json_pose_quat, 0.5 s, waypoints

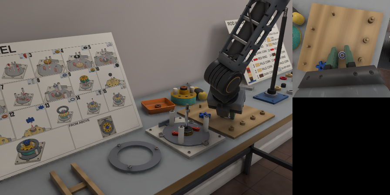R 430 89 780, 20 -61 -76, -95 -31 0, 21. Base. Camera 57 778 1119, 68 -63 -36, -68 -73 -1
{"arm": {"position": [0.430, 0.089, 0.780], "rotation": [0.202, 0.759, -0.554, 0.277], "gripper": 0.021}, "base": [0.000, 0.000, 0.000]}

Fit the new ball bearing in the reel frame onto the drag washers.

{"arm": {"position": [0.446, 0.223, 0.878], "rotation": [0.247, 0.646, -0.683, 0.235], "gripper": 0.017}}
